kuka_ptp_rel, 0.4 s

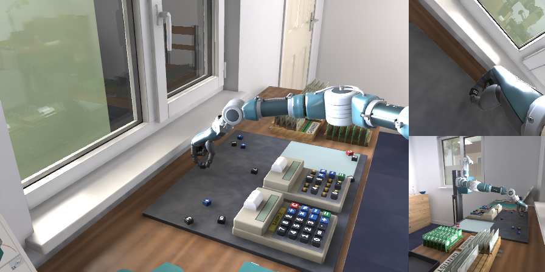R joints 83 37 -95 47 92 -43 -1, 758 -286 803, 0 0 -100, 98 19 0, 6, tips 15 32 124, 15 62 125, 6 44 68, -10 40 60, -21 39 54. Torso joints 592. Base. Camera 224 684 1413, 43 -80 -42, -88 -47 -1

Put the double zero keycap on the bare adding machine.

PTP_REL {A1 0.51, A2 11.44, A3 6.92, A4 12.84, A5 13.78, A6 -10.68, A7 -31.28}
GRIP(0.0)
SET_middle({middle_x 0.1, middle_y 0.1, middle_z -3.0})
SET_ring({ring_x 0.1, ring_y 0.9, ring_z -1.2})
SET_little({little_x -0.4, little_y 1.1, little_z -2.3})
